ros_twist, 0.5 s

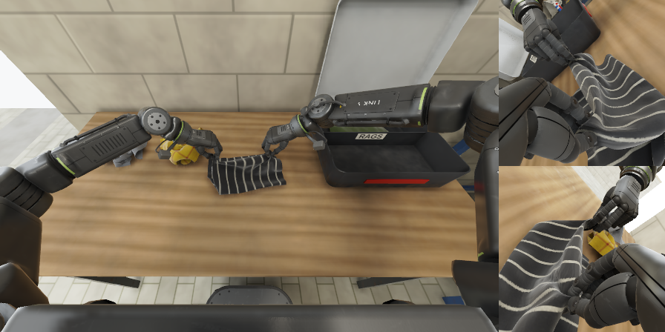R 531 -73 101, 6 13 -99, 2 99 14, 0, tips 14 38 102, 19 48 105, 5 45 104, -9 36 47, -18 35 43. L 515 117 99, 8 -12 -99, -18 97 -14, 0, tips 15 -37 103, 21 -48 106, 5 -44 104, -9 -36 47, -18 -35 43. Base. Head 0 52. Camera 130 0 549, 61 0 -79, 0 -100 0

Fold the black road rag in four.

right_twist: {linear: {x: 0.064, y: 0.016, z: -0.059}, angular: {x: -0.07, y: 0.10, z: 0.01}}
right_gripper: {position: 0.000}
right_thumb: {thumb_x: 0.000, thumb_y: 0.000, thumb_z: 0.000}
right_index: {index_x: 0.000, index_y: 0.000, index_z: 0.000}
right_middle: {middle_x: 0.000, middle_y: 0.000, middle_z: 0.000}
right_ring: {ring_x: 0.000, ring_y: 0.000, ring_z: 0.000}
right_little: {little_x: 0.000, little_y: 0.000, little_z: 0.000}
left_twist: {linear: {x: 0.054, y: 0.016, z: -0.059}, angular: {x: 0.04, y: 0.10, z: 0.05}}
left_gripper: {position: 0.000}
left_thumb: {thumb_x: 0.000, thumb_y: 0.000, thumb_z: 0.000}
left_index: {index_x: 0.000, index_y: 0.000, index_z: 0.000}
left_middle: {middle_x: 0.000, middle_y: 0.000, middle_z: 0.000}
left_ring: {ring_x: 0.000, ring_y: 0.000, ring_z: 0.000}
left_little: {little_x: 0.000, little_y: 0.000, little_z: 0.000}
cmd_vel: {linear: {x: 0.000, y: 0.000}, angular: {z: 0.000}}
head: {pan: 0.00, tilt: 0.00}
